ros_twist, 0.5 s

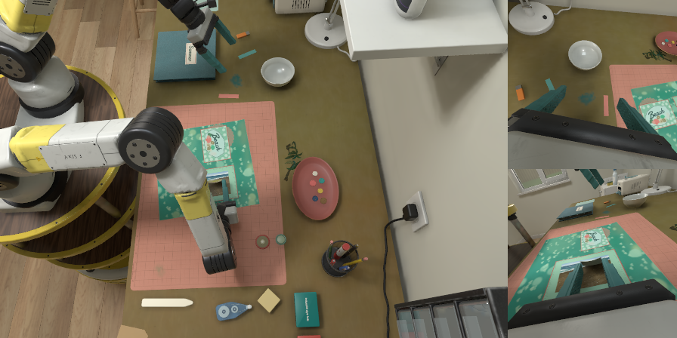R 542 -113 26, -11 90 -43, 99 12 0, 42. L 587 299 135, 52 -14 -84, -26 -97 0, 110. Camera 680 -512 1024, -2 41 -91, 100 -3 -3

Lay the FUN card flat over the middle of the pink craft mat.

right_twist: {linear: {x: 0.000, y: 0.000, z: -0.004}, angular: {x: 0.02, y: 0.00, z: 0.00}}
right_gripper: {position: 0.072}
left_twist: {linear: {x: 0.000, y: 0.000, z: 0.000}, angular: {x: 0.00, y: 0.00, z: 0.00}}
left_gripper: {position: 0.110}
